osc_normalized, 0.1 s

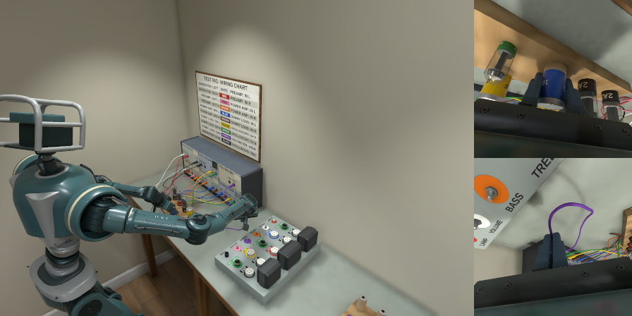R 623 -370 896, 36 40 -84, -75 67 0, 3. L 517 14 847, 58 -1 -82, 1 100 0, 34. Base. Camera -278 -1027 1779, 71 54 -44, 60 -80 -2

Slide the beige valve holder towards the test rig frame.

[0.000, 0.000, 0.000, 0.000, 0.000, 0.000, 1.00, 0.019, 0.006, 0.000, 0.000, 0.000, 0.000, 0.45, 0.000, 0.000, 0.000]
